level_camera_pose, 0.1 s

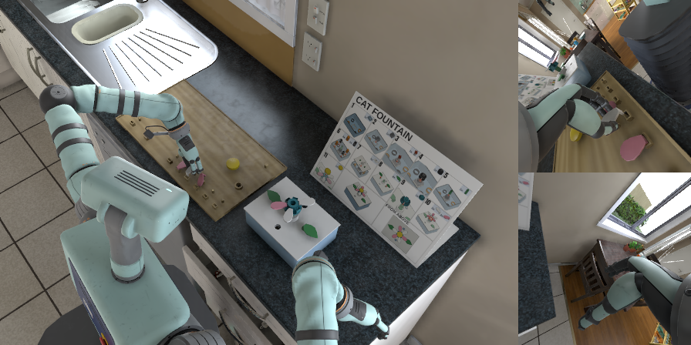R 192 984 351, 0 100 0, 97 0 -25, 81, tips 13 -10 103, 18 89 104, 3 90 105. L -203 1219 915, 0 100 0, -67 0 74, 17, tips 13 -24 104, 20 -53 105, 5 -55 105. Base. Camera 1269, 0 80 59, 100 0 0
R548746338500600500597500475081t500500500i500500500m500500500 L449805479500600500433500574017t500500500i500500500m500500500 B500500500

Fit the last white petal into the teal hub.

L452799477500600500428500569002t502482494i499508497m500509496
